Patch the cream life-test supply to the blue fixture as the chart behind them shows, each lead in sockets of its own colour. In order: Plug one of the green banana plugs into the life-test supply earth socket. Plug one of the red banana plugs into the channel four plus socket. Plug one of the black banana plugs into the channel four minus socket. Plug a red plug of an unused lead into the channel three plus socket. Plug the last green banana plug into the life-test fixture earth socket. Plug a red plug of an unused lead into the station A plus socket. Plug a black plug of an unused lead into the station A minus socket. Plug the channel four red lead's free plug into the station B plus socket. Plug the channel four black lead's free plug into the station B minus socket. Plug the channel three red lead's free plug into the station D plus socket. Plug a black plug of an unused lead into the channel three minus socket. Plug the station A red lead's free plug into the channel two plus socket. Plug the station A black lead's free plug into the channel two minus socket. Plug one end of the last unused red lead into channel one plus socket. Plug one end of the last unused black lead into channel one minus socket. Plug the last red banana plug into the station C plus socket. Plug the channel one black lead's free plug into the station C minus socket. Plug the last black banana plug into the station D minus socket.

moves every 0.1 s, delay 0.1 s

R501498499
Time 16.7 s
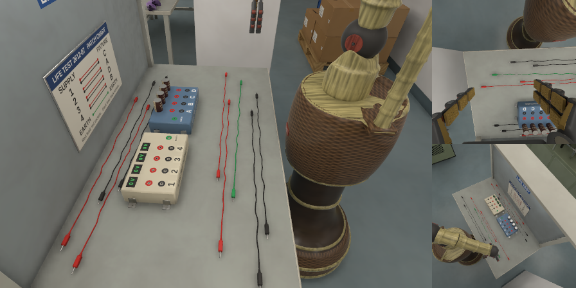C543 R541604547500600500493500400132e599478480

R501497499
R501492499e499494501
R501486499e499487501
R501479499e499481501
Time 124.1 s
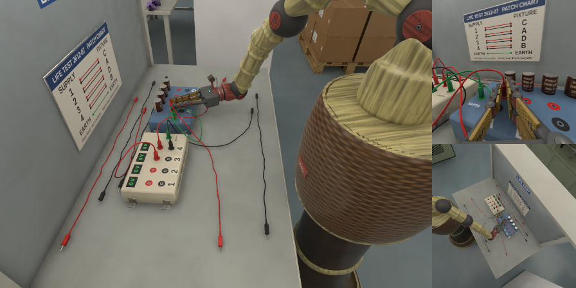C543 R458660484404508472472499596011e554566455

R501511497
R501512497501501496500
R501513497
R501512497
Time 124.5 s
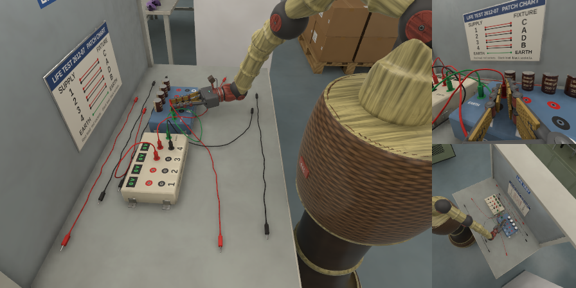C543 R458660484404507472472498596011e554567455

R501508498500500497500
R501504498500500498500
R501500499500501499500
R501498499500501500500
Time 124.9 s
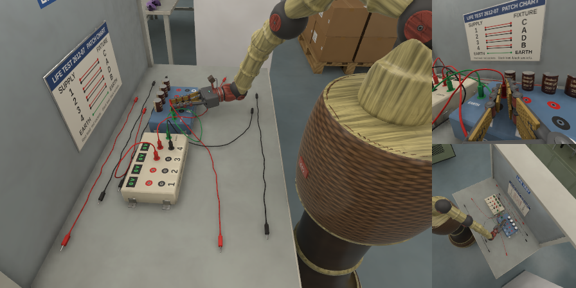C543 R458660484404507472472499596011e554567456

R501497499
hold
hold
R501497499500500500511
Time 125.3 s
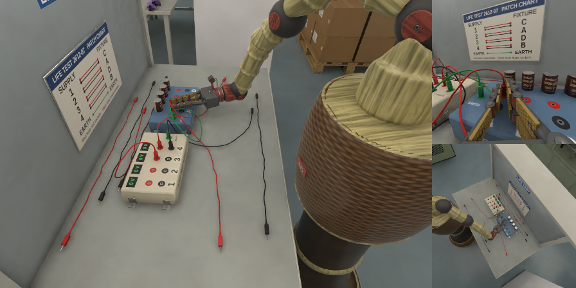C543 R458660484404507472472499596011e554566456

hold
hold
hold
hold
hold
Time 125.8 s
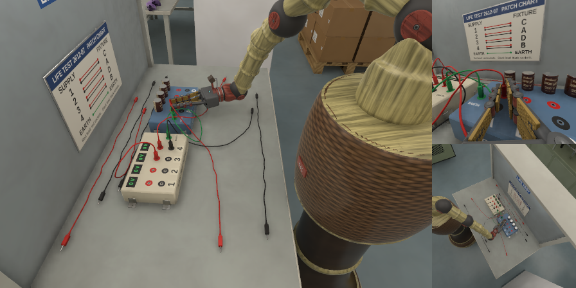C543 R458660484404507472472499596015e554565456

hold
hold
R505498500
R513497502
R523493505
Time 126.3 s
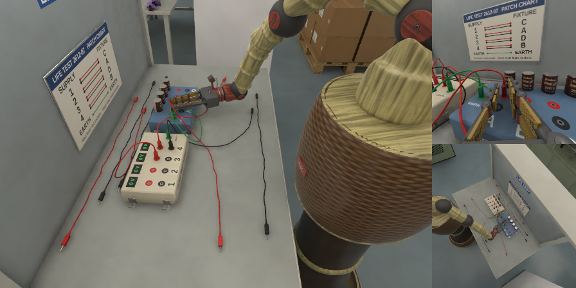C543 R459660484404507472472499596022e554565456

R531488508
R533480507503498498500
R529474504508494494500
R523469504512491491500
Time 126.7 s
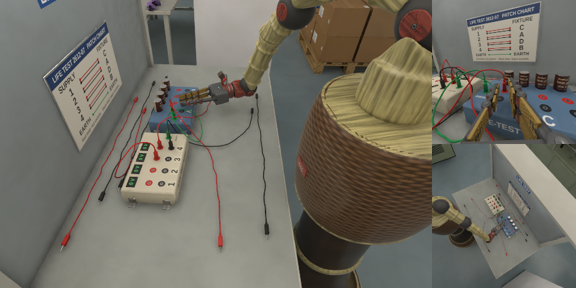C543 R470656486404509472472498596022e561559459

R520470503513489489500
R520472504513489489500
R519474506513489489500
R520478508513489489500
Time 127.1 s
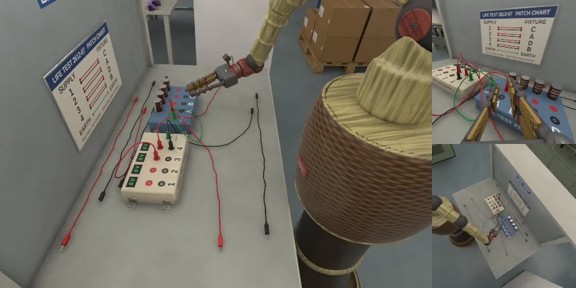C543 R479645488411528464459487590022e565538460

R521480509514489489500
R522482510514490489500
R522483511513490489500
R522485512513490488500
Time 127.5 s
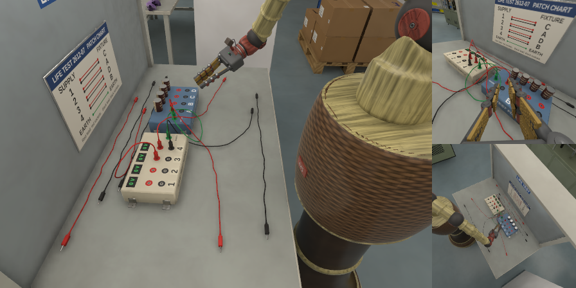C543 R488637492423549460444477580022e568522459

R521487513513489488500
R521488513514489489500
R522490513514490489500
R522491513514490488500
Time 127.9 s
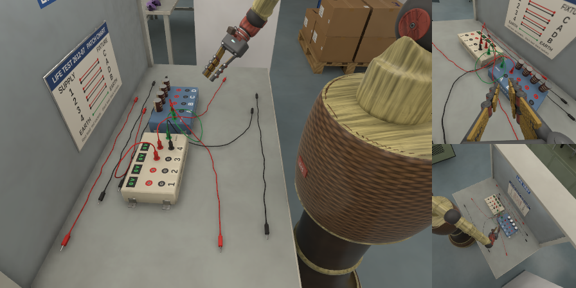C543 R496632498437567460430474566022e569511457

R522491514513490488500
R522491515513490488500
R523493516514490489500
R523493516514490489500
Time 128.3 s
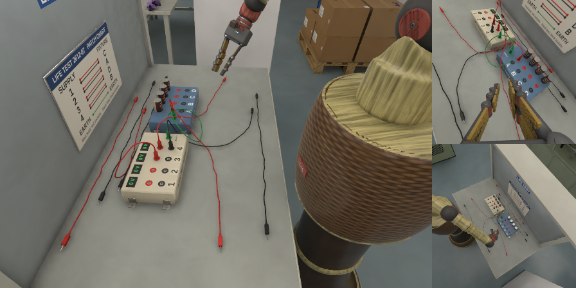C543 R506629504455583467418475551022e569502454

R523494516514490488500
R524494517514490488500
R524495518513490489500
R525495518513490489500
